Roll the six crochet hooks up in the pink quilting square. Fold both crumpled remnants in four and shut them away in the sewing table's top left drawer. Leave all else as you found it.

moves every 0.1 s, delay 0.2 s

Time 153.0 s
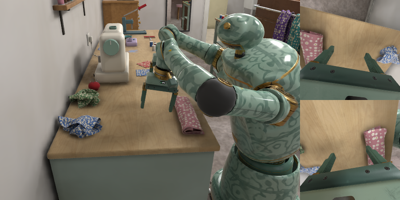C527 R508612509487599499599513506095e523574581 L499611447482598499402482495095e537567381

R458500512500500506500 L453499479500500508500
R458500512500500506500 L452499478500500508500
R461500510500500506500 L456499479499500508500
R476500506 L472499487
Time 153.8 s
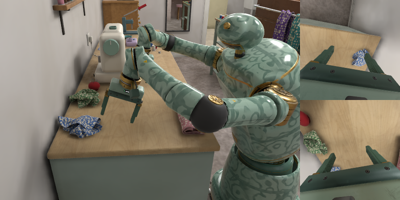C527 R480611517475597498597525506095e521582581 L468611431467594498406467495095e534577381

hold
hold
R500499499
hold
hold
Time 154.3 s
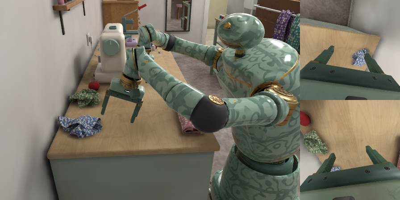C527 R480611517475597498597525506095e521582581 L468611431466594498406466495095e534577381

hold
L499501504503493502460
L497504508507487503460
L496505511508485504460
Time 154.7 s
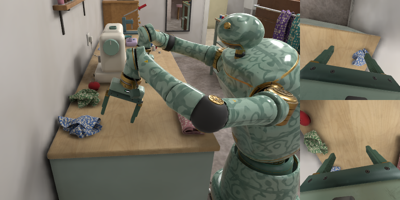C527 R480611516475597498597525506095e521582580 L468611431466594498406466494095e534577381

L496505510508484504474
L497504510508484504500
L497504510508485504500
L496504510508485504500
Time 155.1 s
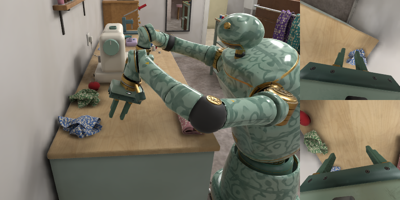C527 R480611516475597498597525506095e521582580 L466613435461592500412463469030e533578382

L496505509508485503500
L496505509508484503500
L496504509508484504500
L496504509508485504500
